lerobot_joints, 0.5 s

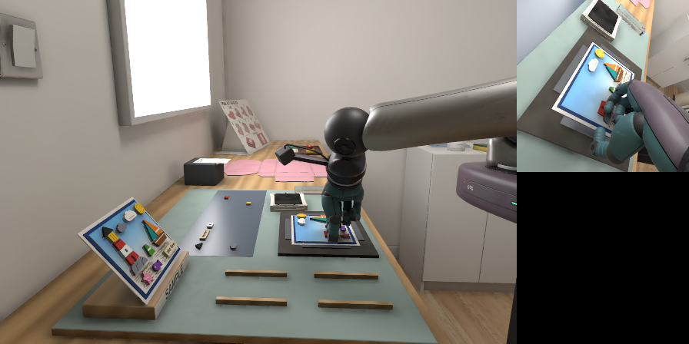R joints -63 80 -81 106 52 68 76, 458 -14 845, 3 9 -100, -31 -95 -9, 14, tips 18 26 106, 18 67 107, 7 43 74, -10 41 66, -21 39 59. Torso joints 655. Base. Camera 703 597 1123, -16 -96 -22, -99 17 -2
{"j1.pos": -63.0, "j2.pos": 80.2, "j3.pos": -81.1, "j4.pos": 106.4, "j5.pos": 52.0, "j6.pos": 68.0, "j7.pos": 75.6, "grip.pos": 14, "thumb_x.pos": 17.7, "thumb_y.pos": 26.3, "thumb_z.pos": 106.1, "index_x.pos": 17.7, "index_y.pos": 66.9, "index_z.pos": 106.6, "middle_x.pos": 6.5, "middle_y.pos": 43.3, "middle_z.pos": 74.1, "ring_x.pos": -10.1, "ring_y.pos": 40.7, "ring_z.pos": 65.9, "little_x.pos": -21.3, "little_y.pos": 39.3, "little_z.pos": 59.2, "t1.pos": 655.2, "forward.pos": 0.0, "left.pos": 0.0, "turn_left.pos": 0.0}

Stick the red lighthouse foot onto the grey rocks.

{"j1.pos": -61.6, "j2.pos": 79.1, "j3.pos": -82.5, "j4.pos": 104.8, "j5.pos": 50.6, "j6.pos": 69.3, "j7.pos": 75.0, "grip.pos": 14, "thumb_x.pos": 17.7, "thumb_y.pos": 27.8, "thumb_z.pos": 105.6, "index_x.pos": 17.1, "index_y.pos": 67.4, "index_z.pos": 107.9, "middle_x.pos": 5.7, "middle_y.pos": 43.2, "middle_z.pos": 73.7, "ring_x.pos": -9.9, "ring_y.pos": 40.8, "ring_z.pos": 65.5, "little_x.pos": -21.4, "little_y.pos": 39.7, "little_z.pos": 58.7, "t1.pos": 654.7, "forward.pos": -0.2, "left.pos": -0.1, "turn_left.pos": 0.0}
